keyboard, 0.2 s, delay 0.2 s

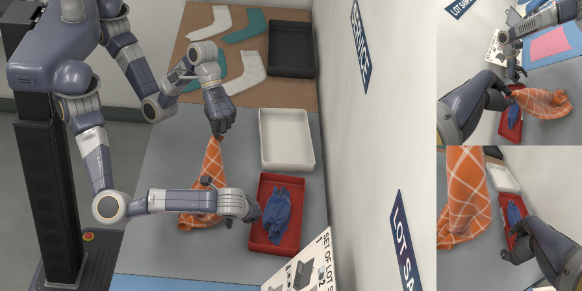R 99 1260 1213, -17 97 16, 67 -1 75, 21, tips 15 22 124, 15 72 125, 6 44 74, -10 40 66, -21 39 60. L 38 1074 1364, 9 99 -6, -37 9 92, 0, tips 14 -38 125, 17 -50 125, 6 -45 62, -10 -43 56, -22 -42 51. Base. Camera 2175, 2 63 78, 100 -4 0

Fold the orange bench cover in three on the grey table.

R> d4 r16 w21 i1 e2 j1 thumb 0 -1 0 index 0 1 0 L> d1 r24 w18 i1 e7 l2
